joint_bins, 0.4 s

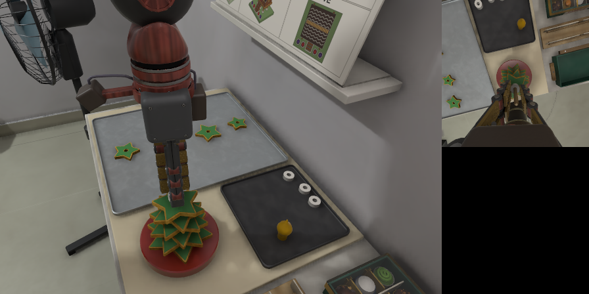R joints 10 14 23 94 -3 48 3, 590 -110 157, 1 -4 -100, -20 -98 3, 20. Torso joints 233. Camera 518 -402 497, 34 68 -65, 91 -41 4

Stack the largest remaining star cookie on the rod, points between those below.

128 129 129 128 128 127 128 60 128
